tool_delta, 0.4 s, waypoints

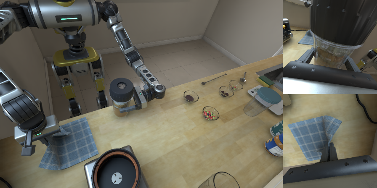R -279 554 226, 0 100 0, -87 0 -49, 3. L -38 549 433, -93 14 -34, -34 0 94, 86. Camera 633, 9 74 67, 99 -12 0

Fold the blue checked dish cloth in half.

R497463476500500500499 L502500500500500500491
